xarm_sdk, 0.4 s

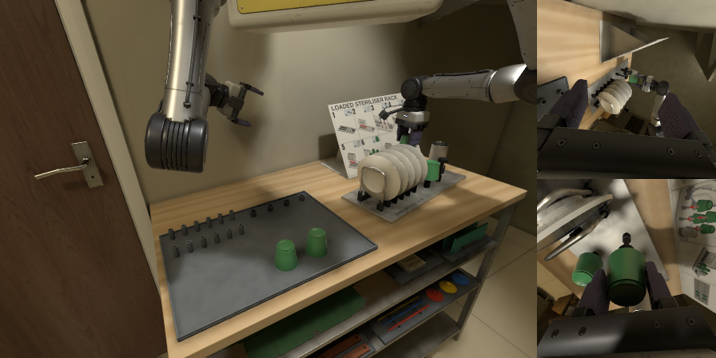R 441 -265 162, -1 0 -100, 88 48 -1, 48. L 277 248 310, 65 -61 -45, 24 -39 89, 94. Base. Camera -530 -31 474, 86 25 -45, 25 -97 -6
right.set_servo_cartesian([441.0, -264.8, 162.2, -179.6, 0.0, 118.7])
right.set_gripper_position(431)
left.set_servo_cartesian([276.5, 248.3, 309.6, 116.8, -6.2, 44.0])
left.set_gripper_position(850)
base.move(0.0, 0.0, 0.0)

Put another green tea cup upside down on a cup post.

right.set_servo_cartesian([440.5, -264.8, 147.8, -179.7, 0.1, 118.8])
right.set_gripper_position(341)
left.set_servo_cartesian([276.5, 248.2, 309.6, 116.8, -6.2, 43.9])
